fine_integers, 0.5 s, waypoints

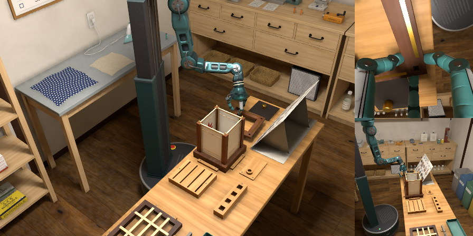R 408 -26 55, 0 -1 -100, -43 91 -1, 37, tips 0 -27 152, 23 13 151, -23 13 151. Base. Camera 569 -1746 1407, -23 74 -63, 97 25 -5
40818,-2638,5510,6836,-30628,135,3698,0,-2697,15233,2301,1328,15139,-2324,1342,15119,0,0,0

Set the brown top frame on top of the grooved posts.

39147,-8623,22544,11055,-28615,2719,2254,0,-515,14233,-76,-158,13761,52,-144,13845,16,0,5
